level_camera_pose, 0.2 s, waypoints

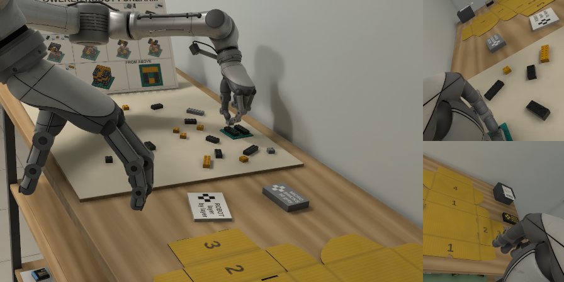R -116 318 599, 0 100 0, 100 0 -2, 104, tips 9 -10 133, 25 112 135, 7 113 135, -11 113 131. L 93 551 1444, -6 100 -6, -56 2 83, 1, tips 18 -38 122, 19 -63 124, 7 -48 68, -11 -45 60. Base. Camera 598, 3 39 92, 100 -8 0
R471580400500600500600500498104t500500500i500500500m500500500r500500500 L523638611494600494444502583001t500500500i500500500m500500500r500500500 B500500500

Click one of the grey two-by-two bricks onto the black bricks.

L525639611495600495444502583000t501491497i501508496
